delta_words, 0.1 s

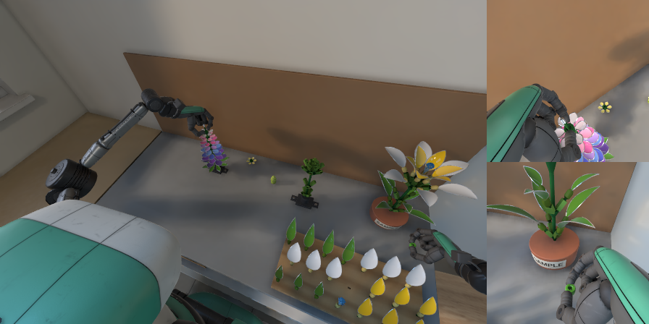R 439 721 230, -49 83 25, 45 -1 89, 2, tips 18 34 106, 18 58 108, 7 44 63, -10 41 57, -22 41 52. L -191 540 608, 25 95 -19, -57 -1 -82, 6, tips 19 -32 107, 19 -60 108, 7 -45 63, -10 -43 56, -22 -42 51. Base. Camera 761, -7 76 64, 100 10 0

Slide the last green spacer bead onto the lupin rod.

R right 16 up 45 near 14 cw 7 close 2t501507497i501492496m500501499r499500500l500500500 L left 11 up 10 away 7 open 7t500503501i499494500m500502506r500502503l500501503 B500500500
